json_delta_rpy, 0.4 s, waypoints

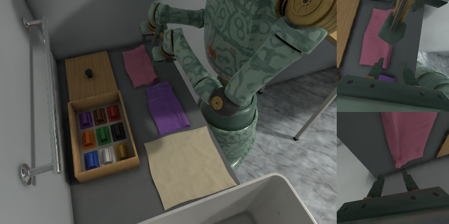R 293 -328 85, 10 -48 -87, 99 -3 14, 50. L 300 -150 84, 10 -47 -88, -99 4 -14, 50. Base. Camera 540 583 782, -21 -55 -81, -94 35 -1

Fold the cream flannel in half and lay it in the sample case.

{"right": {"position": {"x": -0.1, "y": 0.1, "z": -0.1}, "rotation": {"roll": 0.0, "pitch": -0.1, "yaw": 0.0}}, "left": {"position": {"x": 34.8, "y": 135.3, "z": 15.4}, "rotation": {"roll": 12.7, "pitch": 2.5, "yaw": 1.4}, "grip": 0.48}, "base": {"forward": 0.1, "left": 0.0, "turn_left": 0.0}}
